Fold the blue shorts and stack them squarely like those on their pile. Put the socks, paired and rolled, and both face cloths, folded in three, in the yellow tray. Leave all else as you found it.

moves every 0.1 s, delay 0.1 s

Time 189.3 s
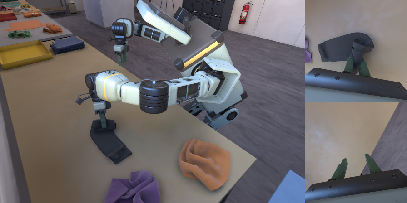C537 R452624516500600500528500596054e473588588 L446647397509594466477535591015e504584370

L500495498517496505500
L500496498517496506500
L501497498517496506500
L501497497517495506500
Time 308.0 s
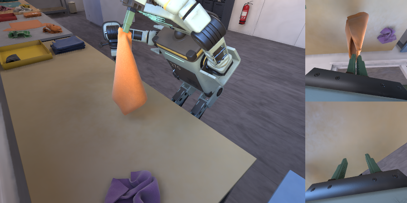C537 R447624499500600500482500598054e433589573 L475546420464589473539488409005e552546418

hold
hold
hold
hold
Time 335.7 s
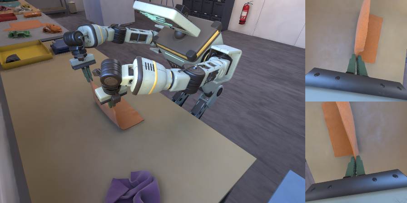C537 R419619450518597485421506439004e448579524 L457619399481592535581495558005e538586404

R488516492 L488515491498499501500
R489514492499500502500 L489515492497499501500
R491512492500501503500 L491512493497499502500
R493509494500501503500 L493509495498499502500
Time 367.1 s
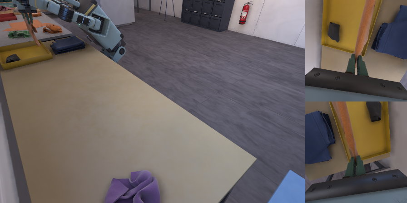C537 R227586654494599484422486439005e231556737 L265586608484599498576514564008e343565599

hold
hold
hold
hold
hold
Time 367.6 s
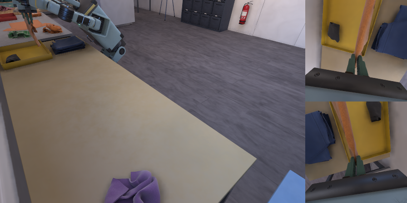C537 R227586654494599484422486439005e231556737 L265586608484599498576514564008e343565599

hold
R497505502 L497505502
R494510505500500501500 L493510505499500500500
R490515507 L490515507498500501500
R489517508499500502500 L489516507
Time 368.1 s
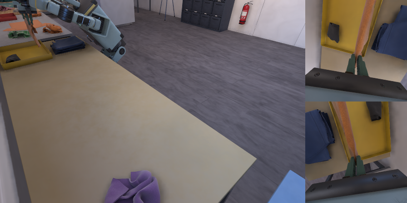C537 R226588655494599485422486439005e230557738 L264588609484599498576514563008e342566599

R489519508 L488518507499500501500
R488519507 L488520507
R489519506500500501500 L488520505499500500500
R490518503 L489519502498501500500
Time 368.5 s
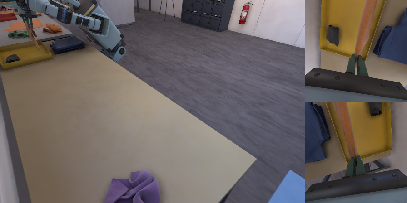C537 R221596659492598484423484439005e226561743 L259596612483598496576516563008e339569599

R490518500500500502500 L490517499498500501500
R489517497500501502500 L490516496499500501500
R488516494499500502500 L488517494499500501500
R487516492499500502500 L487516493498500501500
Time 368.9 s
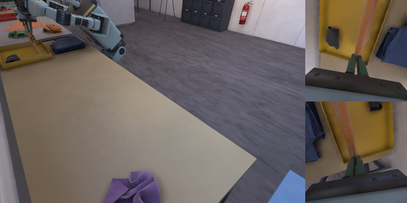C537 R216604659490598484423482439005e224564744 L254604612482598494576518563008e336572599

R486516492500500502500 L486515492498500501500
R486514491500500502500 L486515491498500501500
R486514490499500502500 L487514490498500501500
R487513490499500502500e501504492 L487513490498500501500
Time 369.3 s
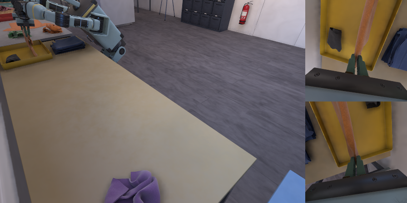C537 R210611655488598483423480439005e223568741 L248611608481598491576520562008e332576600

R486513491499500502500 L486512490
R486512490499500503500 L486512490499500502500
R486512489 L486512490498500502500
R486511489499500502500 L486512489
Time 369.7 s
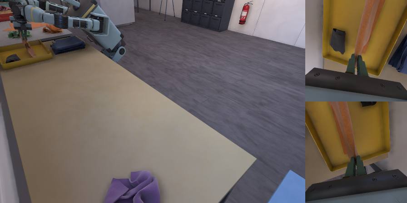C537 R205616651485597482424478440005e223571737 L243616605480597490575522562008e328579602

R486511490499500502500 L486511489498500501500
R486511490499500502500 L487511490
R486512490499500502500 L487512490498500502500
R486513490499500502500 L486512490
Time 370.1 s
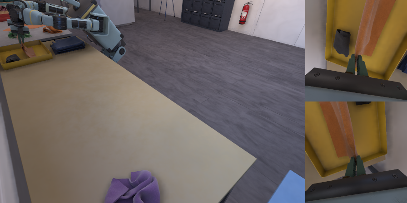C537 R199622646483597481424475440005e224575732 L236622599478597487575525561008e324582604

R486513490499500502500 L486512489499500502500
R485513490499500502500 L486513489498500502500
R486512490498500502500 L486512490
R487511491 L487511491499500501500
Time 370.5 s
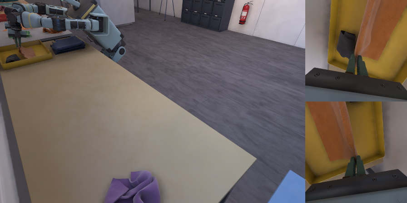C537 R193627642481596480425473440005e225579727 L231627595476596486574528561007e319585607

R489509493499500502500 L490509492499500502500
R492508494499501502500 L493507493498500502500
R496504496 L496503496
hold
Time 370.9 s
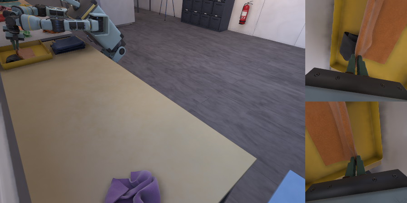C537 R188632638479595478425470441005e226583723 L226632591474595484574530560007e316588611

L500500500
L500500500
hold
R498500499 L498500499
R496499497 L495499497
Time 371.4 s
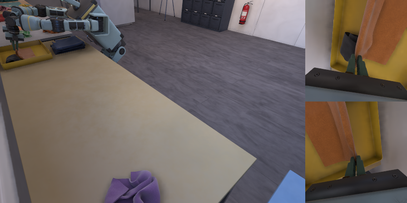C537 R187632638478595478425469441005e226583723 L225632591474595483574531560007e315588611

R494500496 L493499495
R494500496 L493499495
R497499498499500501500
R500498500 L500499500499500501500
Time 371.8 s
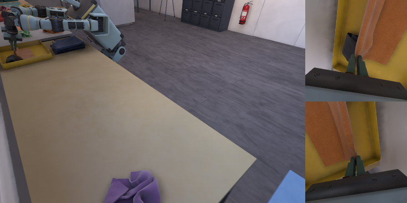C537 R185632636478595478425469441005e228584719 L223632589474595483574531560007e311588615

R503498503499500502500 L504499503498500502500
R506499504499500502500 L507499504
R509499506 L509500506499500501500
R510499508499500501500 L511500508499500501500
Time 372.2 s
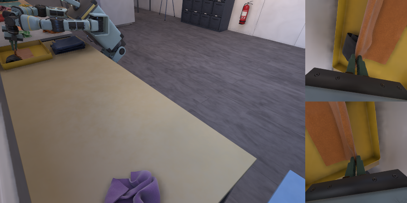C537 R187632637476594477426467442005e226583723 L224632590472594482573533560007e315588611

R511499508498500502500 L512499508499500501500
R511499508 L512499508499499501500
R511501508498500502500 L511501508499499502500e514495488
R512503508497500503500 L511504508498500504500
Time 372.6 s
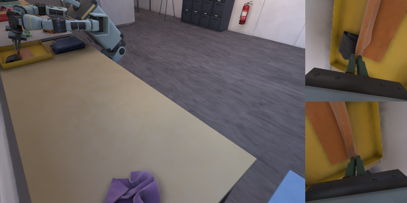C537 R191631641474593475426464443005e223580730 L229631594471593480572536560007e322587605

R513505509497500504500 L512506509497500504500
R513508509497500504500e496493517 L513509510496500504500
R512510509496500505500e496495516 L513510509496500505500
R512512509496500505500 L513512509496500505500
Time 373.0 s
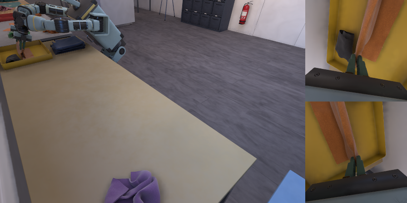C537 R196634644469590471428458445005e220578738 L234634598465590475569543558007e329586599

R512514508496500505500 L511514508496500505500
R511514508496500505500 L510515507496500505500
R509515507496500504500 L509516506497500504500
R507515505497500503500 L507515505497500503500
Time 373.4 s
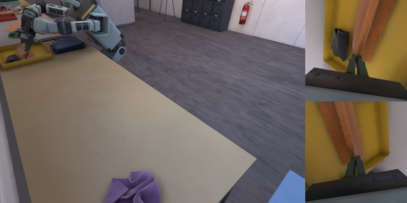C537 R202639648462586465432449448005e219578744 L239639602458586470566552555007e336589595

R507515504498500503500 L505514504498500502500
R506514505498500503500 L505514503498500502500
R505512504498500503500 L504513502498500502500
R504510503498500502500 L503510502498500502500
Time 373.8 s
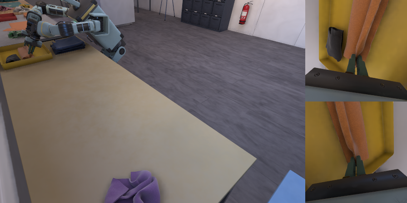C537 R204646651458582462435444450005e217581746 L242646604454583467563556553007e338592593

R503507501 L502506501
R501502500500500501500 L501503500500500501500
R500500500500500501500
hold
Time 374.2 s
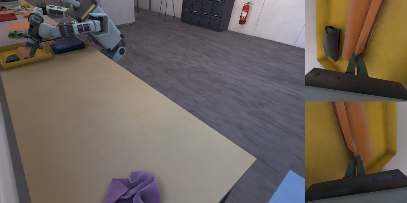C537 R206649651456581461436441451005e217582746 L243649604452581466562559552007e339593592

hold
hold
R498499499500500500510 L499499499500500500507
R497498498500500500517 L498498498500500500515
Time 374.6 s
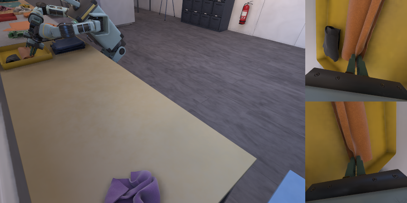C537 R206649651456581461436441451006e217582746 L243649604452581466562559552007e339593592

R497497498 L497497498
R498497498 L497497499
R501497501e501495501 L501498501
R506498504 L506498504
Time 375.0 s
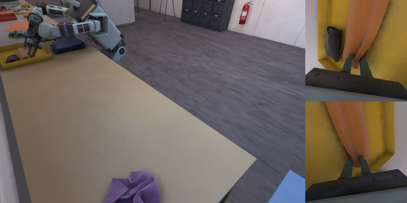C537 R205647651456581461436441451022e217582746 L242648604452581466562558552022e338593593

R510498507 L510498506
R511498508 L511498508
R509497507 L509498507
R506496505500500500504 L507496505500499500504
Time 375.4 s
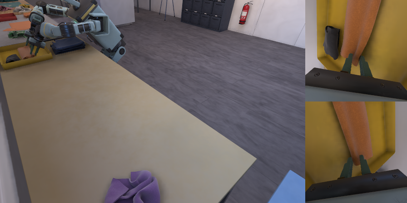C537 R209647654456581461436441451022e217580748 L246647606452581466562559552022e340593592

R504493503 L504493503e502492500
R502489501500500500505 L502489502500500500505
R501484501 L501484501
R501480501500500500504 L501480500500500499504
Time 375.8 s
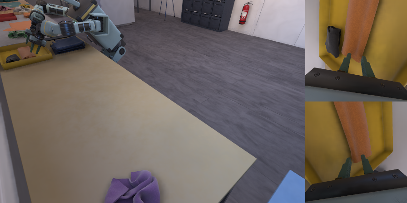C537 R210643655456581460436441451031e217578749 L247644608452581466561559553031e341590592

R501478500 L500478501
R500479500501500499505e504487501 L500479501500500499505
R499481500504500496500 L500480500503500497500
R500483500506500493505 L500482501506500493505
